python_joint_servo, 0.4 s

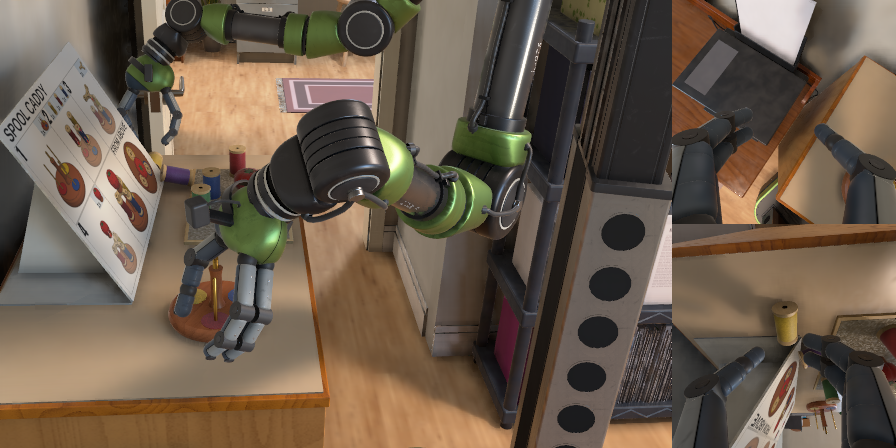R joints 0 34 59 34 -59 163, 719 -112 1056, -8 38 -92, -96 -29 -3, 42, tips 0 -30 145, 12 29 146, -12 29 147. L joints 62 5 118 48 -102 81, 387 582 1158, 35 35 -87, 71 -71 0, 67, tips 0 43 145, 12 -42 146, -12 -42 146. Torso joints 827. Base. Camera 173 1203 1629, 12 -87 -47, -99 -16 5
right.servo_j([-0.006, 0.600, 1.022, 0.588, -1.022, 2.837])
right.gripper.move(0.042)
right.move_thumb(0.000, -0.030, 0.145)
right.move_index(0.012, 0.029, 0.146)
right.move_middle(-0.012, 0.029, 0.147)
left.servo_j([1.086, 0.079, 2.065, 0.843, -1.784, 1.420])
left.gripper.move(0.067)
left.move_thumb(0.000, 0.043, 0.145)
left.move_index(0.012, -0.042, 0.146)
left.move_middle(-0.012, -0.042, 0.146)
torso.move(0.827)
base.move(0.000, 0.000, 0.000)

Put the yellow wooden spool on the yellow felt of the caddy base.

right.servo_j([-0.097, 0.544, 1.101, 0.319, -0.953, 2.878])
left.gripper.move(0.068)
left.move_index(0.012, -0.041, 0.146)
left.move_middle(-0.012, -0.041, 0.146)
